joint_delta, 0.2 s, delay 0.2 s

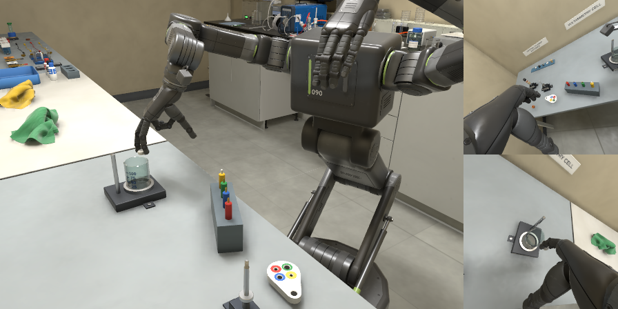R joints 116 33 -104 85 -96 91 -89, 566 -197 122, -21 14 -97, 72 -65 -25, 96, tips 16 -12 123, 30 108 120, 4 129 121, -8 25 76, -31 55 84. L joints 127 44 -79 102 87 -98 57, 478 178 327, 0 0 -100, -100 0 0, 96, tips 15 12 123, 21 -106 124, 4 -106 125, -13 -107 122, -28 -104 102. Torso joints 226. Base. Camera 1171 484 504, -71 -57 -42, -62 78 -1

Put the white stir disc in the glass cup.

R485480519437501454399500t500500500i499501499m501498501r499500497l497498498 L500500500501501500500500
